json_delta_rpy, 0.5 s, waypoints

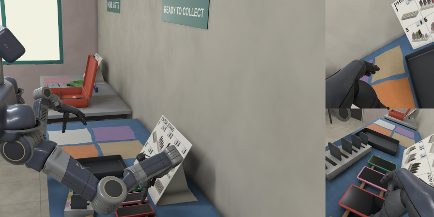R 509 -123 100, -34 5 -94, 16 99 -1, 58, tips 15 -3 125, 15 96 126, 6 44 74, -10 40 66, -22 39 59. L 399 450 202, 17 3 -98, -97 -17 -17, 96, tips 15 12 123, 21 -106 124, 4 -106 125, -13 -107 122, -28 -104 102. Base. Camera -23 -1289 820, 45 85 -28, 89 -46 4

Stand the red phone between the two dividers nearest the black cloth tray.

{"right": {"position": {"x": -0.7, "y": 1.4, "z": -73.6}, "rotation": {"roll": 0.0, "pitch": -0.1, "yaw": 0.0}, "thumb": {"thumb_x": 0.1, "thumb_y": 0.3, "thumb_z": 0.0}, "index": {"index_x": 0.0, "index_y": 0.2, "index_z": 0.0}, "middle": {"middle_x": 0.0, "middle_y": 0.0, "middle_z": 0.1}, "ring": {"ring_x": 0.0, "ring_y": 0.0, "ring_z": 0.1}, "little": {"little_x": 0.7, "little_y": -0.1, "little_z": -0.6}}, "left": {"position": {"x": -0.1, "y": 0.0, "z": 0.0}}, "base": {"forward": -0.1, "left": 0.2, "turn_left": 0.0}}
